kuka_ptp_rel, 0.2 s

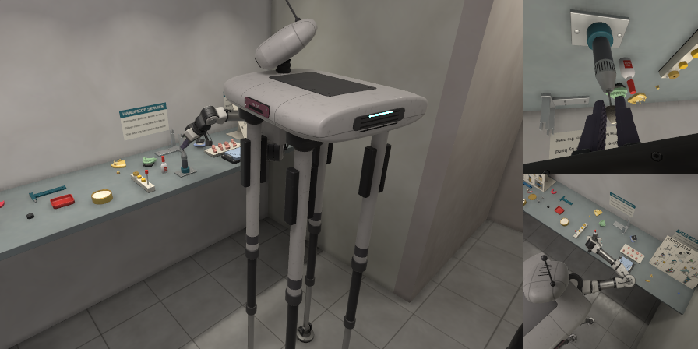R joints 42 88 -74 139 64 -82 63, 640 219 994, 56 38 -74, -56 83 0, 13. Torso joints 601. Base. Camera -812 691 1595, 76 -47 -45, -52 -85 1

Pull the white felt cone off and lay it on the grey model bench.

PTP_REL {A1 -0.10, A2 0.21, A3 1.50, A4 -0.68, A5 1.51, A6 -0.16, A7 -0.58}
GRIP(0.0)
